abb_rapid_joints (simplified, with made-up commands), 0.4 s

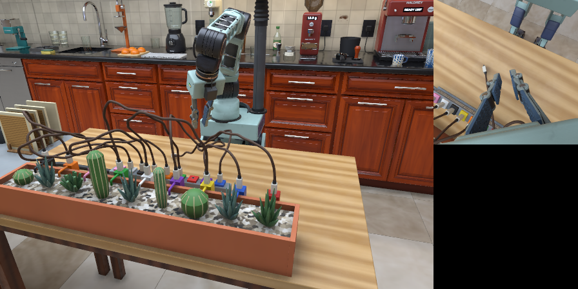R joints -30 34 -30 69 1 102 -40, 492 41 147, -34 -26 -90, -65 76 2, 23. Torso joints 184. Base. Camera 1402 372 508, -87 -26 -42, -28 96 -2
MoveAbsJ [-29.7,34.2,-30.4,68.6,1.5,101.6,-40.1], v10, fine, tool0;
g_MoveTo 22.9;
Set_torso [184.1];
Set_base [0.0,0.0,0.0];

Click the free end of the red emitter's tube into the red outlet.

MoveAbsJ [-26.8,38.8,-31.7,74.8,-5.1,91.7,-51.2], v300, fine, tool0;
Set_base [0.1,0.0,0.0];
